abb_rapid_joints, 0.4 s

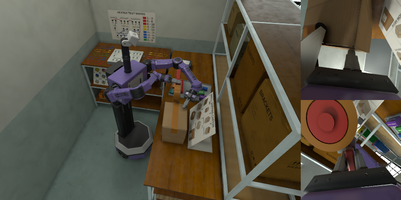R joints 119 -3 81 110 -119 -102 90, 448 188 321, 93 35 -11, -31 58 -76, 26. L joints 99 39 78 76 -2 -69 -59, 587 51 221, -4 -89 -45, 100 -5 2, 0. Torso joints 785. Base. Camera 927 -859 1276, -42 56 -72, 81 59 -1
T_ROB_R: MoveAbsJ [118.8,-2.9,81.5,110.0,-118.6,-101.7,89.7], vmax, fine, tool0;
T_ROB_R: g_MoveTo 26.3;
T_ROB_L: MoveAbsJ [99.5,39.3,77.9,76.4,-2.0,-68.7,-59.3], vmax, fine, tool0;
T_ROB_L: g_MoveTo 0.0;
Set_torso [785.3];
Set_base [0.0,0.0,0.0];

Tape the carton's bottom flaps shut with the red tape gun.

T_ROB_R: MoveAbsJ [116.5,4.7,82.8,113.9,-121.5,-97.9,93.7], vmax, fine, tool0;
T_ROB_R: g_MoveTo 0.1;
T_ROB_L: MoveAbsJ [99.5,38.4,77.1,75.7,-2.7,-69.0,-58.7], vmax, fine, tool0;
Set_torso [783.8];
Set_base [0.1,0.0,0.0];
